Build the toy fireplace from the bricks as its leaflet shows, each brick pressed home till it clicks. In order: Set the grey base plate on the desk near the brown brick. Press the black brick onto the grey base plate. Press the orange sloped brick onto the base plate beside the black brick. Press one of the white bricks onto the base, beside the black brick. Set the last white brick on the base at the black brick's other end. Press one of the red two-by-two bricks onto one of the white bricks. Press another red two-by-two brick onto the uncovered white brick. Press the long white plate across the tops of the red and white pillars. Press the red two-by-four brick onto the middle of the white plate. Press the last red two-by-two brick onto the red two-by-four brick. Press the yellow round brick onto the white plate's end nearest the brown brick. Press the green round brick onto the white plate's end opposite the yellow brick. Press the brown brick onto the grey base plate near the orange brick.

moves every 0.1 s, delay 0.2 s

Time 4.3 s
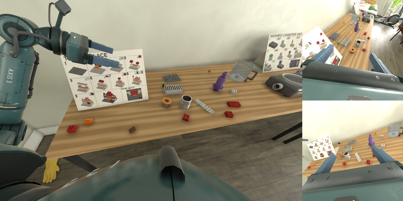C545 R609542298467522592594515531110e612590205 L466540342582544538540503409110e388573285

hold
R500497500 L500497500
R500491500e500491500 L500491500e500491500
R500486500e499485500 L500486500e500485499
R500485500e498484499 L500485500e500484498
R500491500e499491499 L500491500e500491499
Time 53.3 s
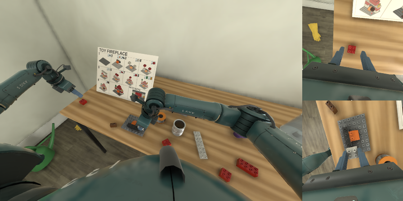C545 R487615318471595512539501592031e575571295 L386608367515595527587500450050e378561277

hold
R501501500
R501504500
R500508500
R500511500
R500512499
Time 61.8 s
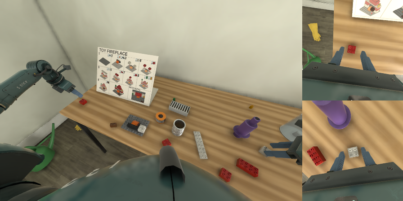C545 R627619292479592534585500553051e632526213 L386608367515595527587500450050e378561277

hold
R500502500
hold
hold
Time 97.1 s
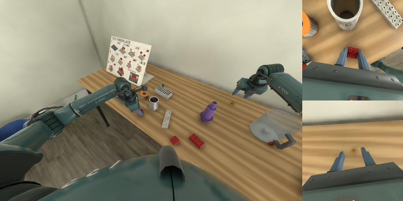C545 R633607367517592535589501454051e615560273 L482624346530595506520500402030e407581297

hold
L500491500
L499482502500499501500
L496477512503494503500
L493476524505490505500
L491477533506487505500
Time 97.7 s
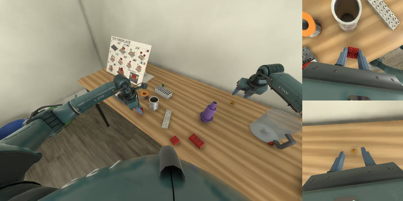C545 R633607367517592535589501454051e615560274 L482618348528596509523502403030e408578299

L490480537507486505500
L488486541506486504500
L485490544506485503500
L479494543504485501500
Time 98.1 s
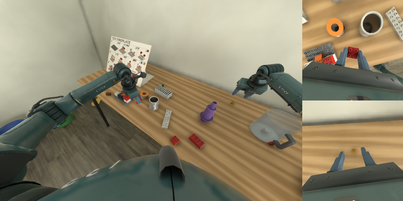C545 R633607367517592535589501454051e615560273 L478610361520596520539512409030e410574303

L472497538503486500500
L464497531500486498500
L457498522499486497500
L453501515497487495500
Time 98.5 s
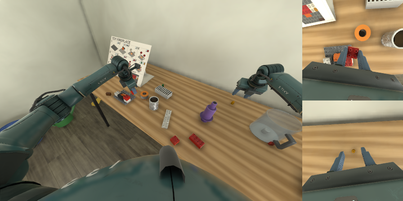C545 R633607367517592535589501454051e615560273 L466607379513595528559515421030e413569306

L453507511496487494500e485502491
L457512510496488494500
L463515508497489494500
L474513506498492495500
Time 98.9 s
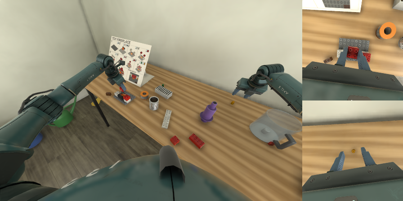C545 R633607367517592535589501454051e615560273 L447610384516595526574506433030e407569303

L484510503498495497500
L493508502
L498506500
L500504500
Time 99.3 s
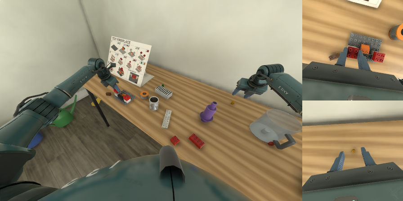C545 R633608367517592535589501454051e615560273 L439614386518595525580501439030e405570302

L500501500
hold
hold
L500504500
L500509500
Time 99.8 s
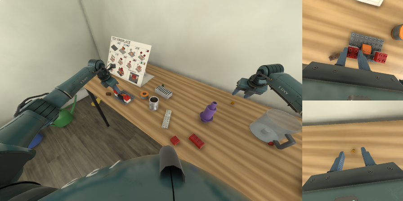C545 R633608367517592535589501454051e615560273 L439615386518595525579501439030e405571302

L500512500
L500514500
L500514500
L500511499499500500500
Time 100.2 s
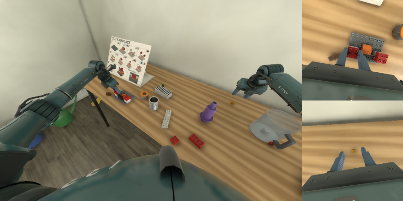C545 R633607368517592535589501454051e615560274 L438617386518595525579501439030e405571302

L500507499
L500503499
L500502500
hold
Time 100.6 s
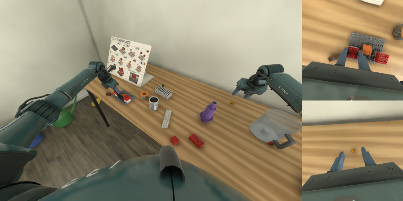C545 R633608367517592535589501454051e615560274 L439617386519595526579501439030e405571301

hold
hold
L500501499499500500520
L500500499
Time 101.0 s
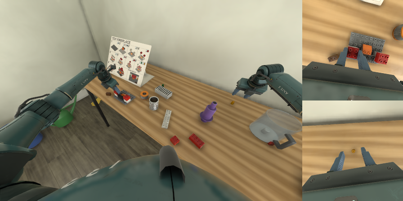C545 R633607367517592535589501454051e615560274 L439617386519595525579501439030e405571301

hold
hold
hold
hold
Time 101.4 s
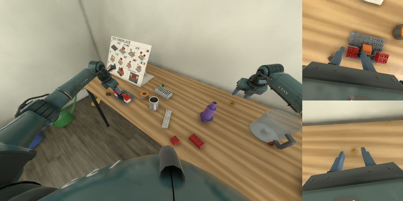C545 R633607367517592535589501454051e615560273 L439617386519595525579500439050e405571301

hold
L500489500
L501478498
L510468488501498503500
L520465475501495506500
L527466466501494507500
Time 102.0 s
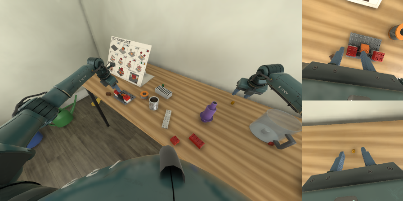C545 R633607367517592535589501454051e615560273 L439611385518595525580500439050e405570302

L529471463501494505500
L531479460501495503500
L533485458501495502500
L535493458500495500500e507510500
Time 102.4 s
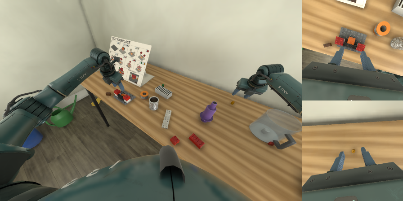C545 R633608367517592535589501454051e615560273 L451598371508596528584509446050e401567300

L538497459500495498500e511513501
L541500462499496496500e516511505
L545500466498496496500e518503510
L549501473496496496500e523494516
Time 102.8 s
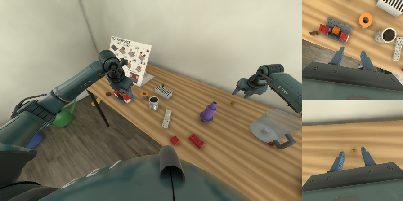C545 R633607367517592535589501454051e615560274 L468595352507595530588508453050e405572301

L552501478496496496500e530492519
L553504484494496496500e535493519
L553508487493496497500e539494517
L551516490492496499500e543501512
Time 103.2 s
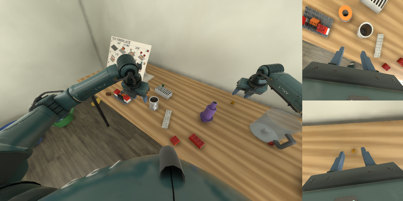C545 R633607367517592535589501454051e615559274 L487595343511596526591502458050e413570306

L548525490491496501500e547507507
L543533491490495504500
L538535492490495505500
L529532493491496505500
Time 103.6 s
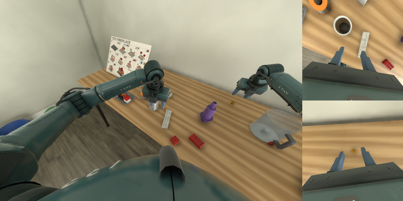C545 R633607367517592535589501454051e615560273 L510606339508599513594497465050e436571312

L520526495492498505500
L513518497495498504500
L508512499497499502500
L504506500
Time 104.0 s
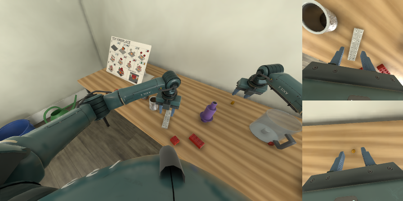C545 R633608367517592535589501454051e615560273 L519616337501600502595500469050e448573311

L501502500499500500500
hold
hold
L500505500
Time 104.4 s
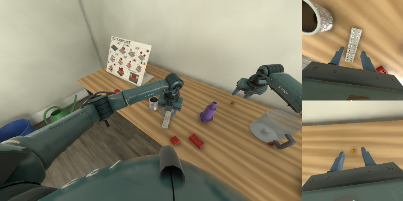C545 R633608367517592535589501454051e615560273 L521618337500600500595500470050e451573311

L500510500
L499515500
L499515500
L500513500
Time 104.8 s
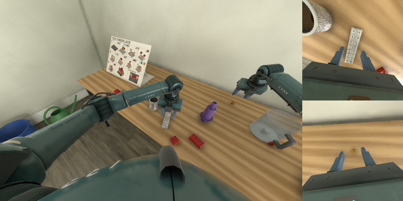C545 R633608367517592535589501454051e615560273 L521621337500600500595500470050e451574311

L500509500
L500505500
hold
hold
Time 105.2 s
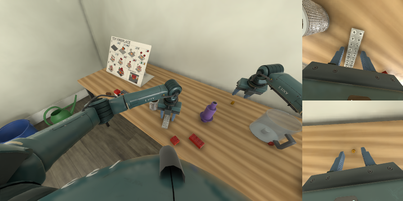C545 R633608367517592535589501454051e615560273 L520626336500600500595500470050e451576309

hold
L500501500500500500460
L500501500500500500460
L500501500500500500460
L500500500500500500460
hold
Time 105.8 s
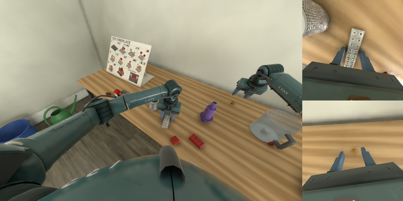C545 R633608367517592535589501454051e615560273 L520626337500600500595500470041e451576309

hold
hold
hold
L500492500
L500481502501499500500
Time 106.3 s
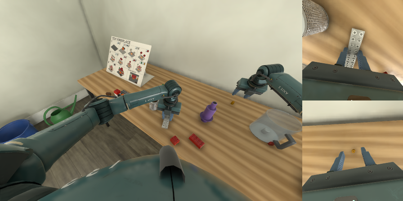C545 R633608367517592535589501454051e615560273 L520626337500600500595500470031e451576309

L499466509503497498500
L496456516504494497500
L490453522505492496500
L484456524506491496500
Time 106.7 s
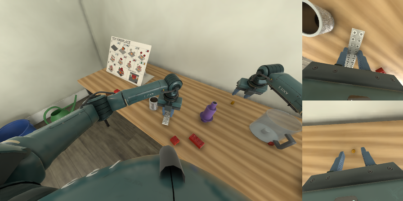C545 R633608367517592535589501454051e615560273 L520616339502600503596499472031e451573311

L473464527505488496500
L464475529504486496500e472494503
L458488528502484497500e470500499
L455497527501482498500
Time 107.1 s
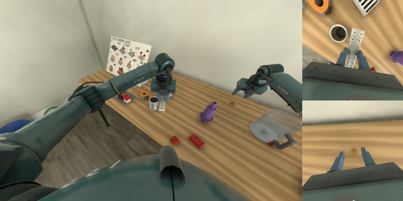C545 R633607367517592535589501454051e615560274 L509598351507599511599494490031e441565315

L456503524499481498500
L459506522499481498500
L463508519498482499500
L464510517497482499500
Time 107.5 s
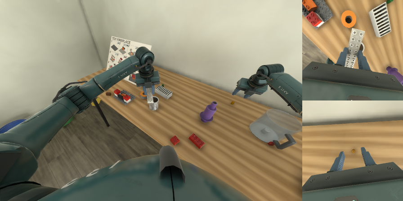C545 R633607367517592535589501454051e615560273 L491598361507599513598491517031e429566313

L465511515496481500500
L465511515496481500500
L465511515496481500500
L464512515496482500500
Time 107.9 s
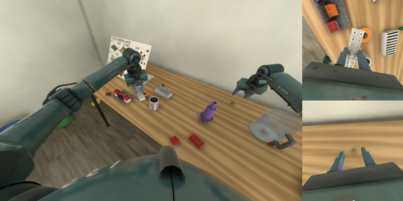C545 R633607367517592535589501454051e615560273 L476603368504599509590492543031e422567311

L462512515496481501500
L462513515496481501500
L463512515496482501500
L464511514496484502500
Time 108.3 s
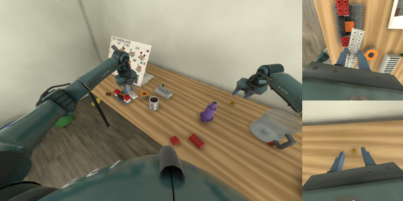C545 R633607367517592535589501454051e615560273 L460608374502600504575496566031e419567310

L474507510497488502500
L484505506498493501500
L493504503
L498505502500499500500
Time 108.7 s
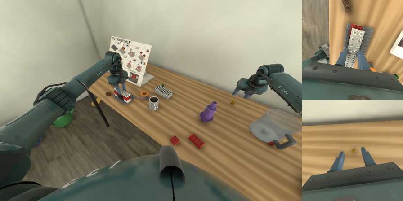C545 R633607367517592535589501454051e615560273 L449611378500600500562500578031e418565310

L500504500
L501502500
hold
hold
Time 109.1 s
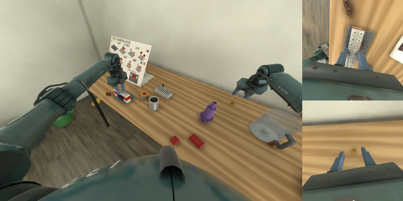C545 R633607367517592535589501454051e615560273 L448613378500600499561501579031e418565310

L499500500
hold
L499501500
hold
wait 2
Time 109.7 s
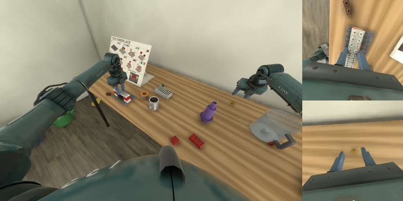C545 R633607367517592535589501454051e615560273 L448613378500600499561500579031e418565310

L499505500
L499510500
L500511500
L500513500
L500514500
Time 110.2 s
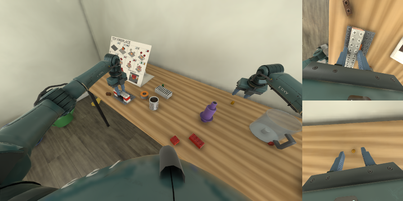C545 R633607368517592535589501454051e615560274 L448614379500600500561500579031e418566310

L500513500
L500507500
L500503500
L500502500
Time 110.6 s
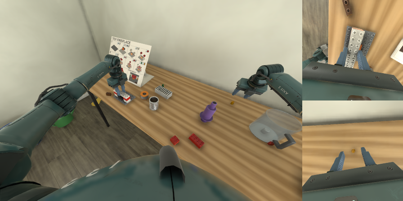C545 R633607368517592535589501454051e615560274 L448615379500600500561500579031e419566311

hold
hold
L500501500499500500520
L500500500
hold
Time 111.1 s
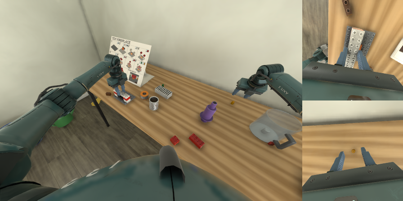C545 R633607367517592535589501454051e615560274 L448615379500600500561500579031e419566310

hold
hold
hold
hold
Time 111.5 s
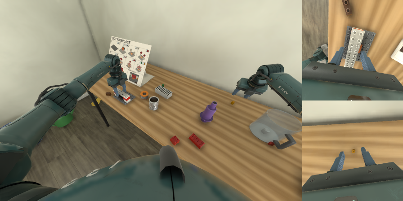C545 R633607367517592535589501454051e615560273 L448615378500600499561501579051e419566310

L500489500500500500531
L503479498501502500500
L516475489506509499500
L530479477511516498500e482512489
L538483471513520498500
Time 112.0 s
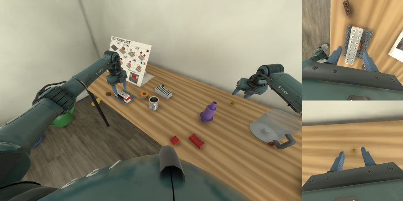C545 R633607367517592535589501454051e615560273 L450608377501600503565498576072e416565310

L540487470512521498500
L543491470510521499500
L543494469509521500500
L543498469508521501500
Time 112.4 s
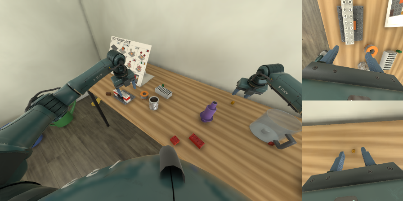C545 R633607367517592535589501454051e615560274 L467602365506598519584485552082e411570306

L543501468507521501500
L543504469505521501500
L543505469504520501500
L542505470503520502500
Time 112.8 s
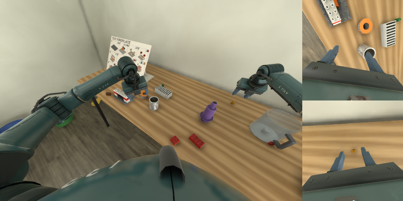C545 R633607367517592535589501454051e615560274 L485602352511596527596482522082e415572306

L542505469502521502500
L542505470501521502500
L542505469501521502500
L543505469501521501500
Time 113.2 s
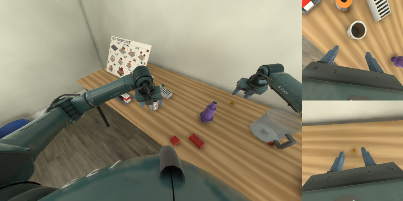C545 R633607367517592535589501454051e615560273 L503604339517595526599485492082e425574308

L543505470501520501500
L543506469502520501500
L542506469503521501500
L542508469503521501500
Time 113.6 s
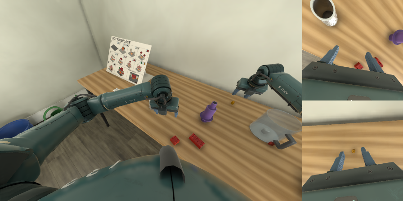C545 R633607367517592535589501454051e615560273 L519606328521595522593487467082e435575310

L542509470504520501500
L541511471506520501500
L540513471507520500500
L534512475507517500500
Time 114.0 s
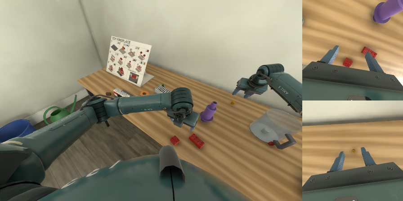C545 R633607367517592535589501454051e615560273 L540610314526594521577493436082e453575310

L528511479506514500500
L519508486504509500500
L511505492503505500500
L505502496
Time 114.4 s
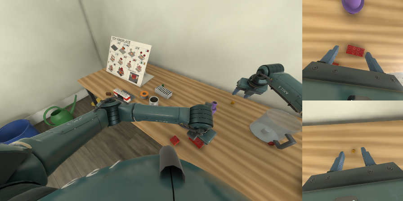C545 R633607367517592535589501454051e615560274 L551615305530593523563499422082e462575308

hold
hold
L500505500
L500511500
L500515500
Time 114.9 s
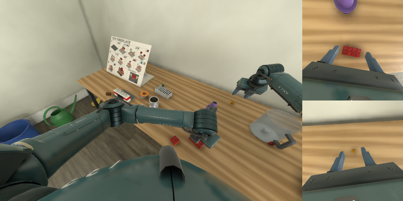C545 R633607367517592535589501454051e615560273 L553616304531592524561500421082e464576307

L500515500
L500513500
L500510500
L500505500
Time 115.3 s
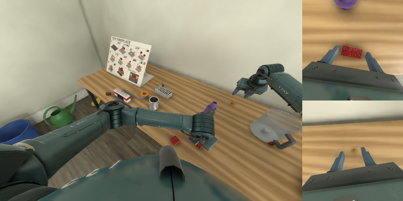C545 R633607367517592535589501454051e615560273 L553622304530592524561501421082e464578306

hold
hold
L500500500500500500460
L500500500500500500460
L500500500500500500460
